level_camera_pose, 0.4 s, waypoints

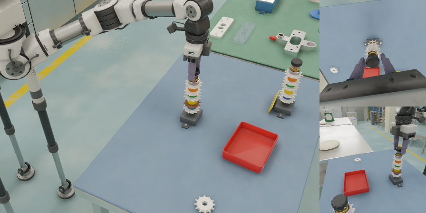R 106 734 996, 0 100 -1, 32 1 95, 46. Camera 936, 0 66 75, 100 0 0
R527683499500600499532501595046

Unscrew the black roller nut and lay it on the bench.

R527684499500600499544501590006
